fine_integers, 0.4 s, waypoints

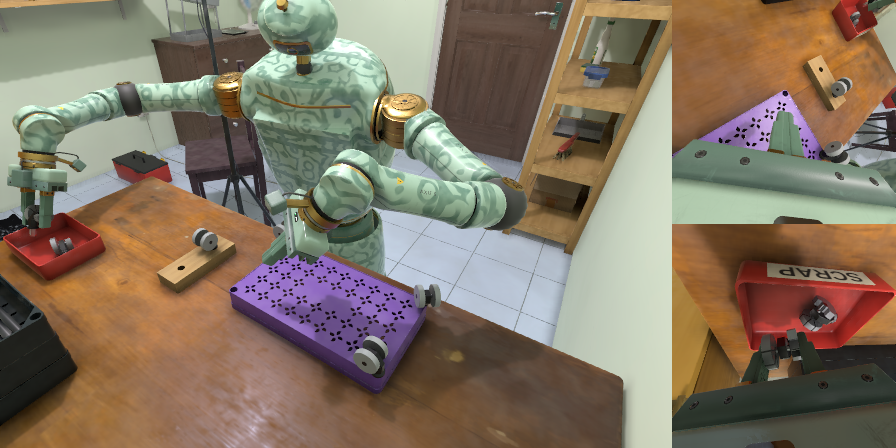R 649 -450 74, 48 9 -87, -19 98 0, 36. L 586 145 135, 20 -63 -75, -79 -56 26, 0. Base. Camera 983 458 549, -74 -35 -57, -43 90 0
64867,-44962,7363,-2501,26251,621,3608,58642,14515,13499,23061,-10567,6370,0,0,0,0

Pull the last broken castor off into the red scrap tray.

64805,-45029,3884,-2498,26245,609,2609,58646,14564,13497,23057,-10564,6374,0,2,5,3
